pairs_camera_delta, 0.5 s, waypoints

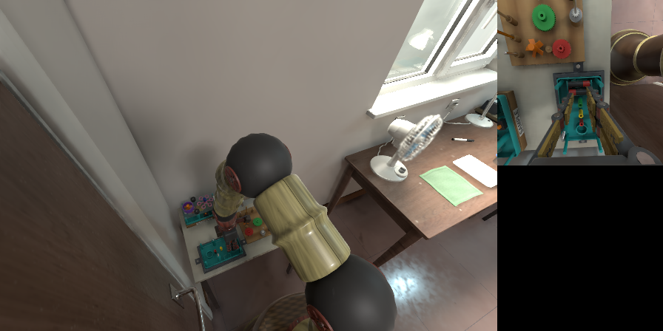R -80 338 942, 0 68 74, 38 68 -63, 28. Camera 976, 0 -67 -74

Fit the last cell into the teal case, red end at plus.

position x=+2 y=+12 z=+9
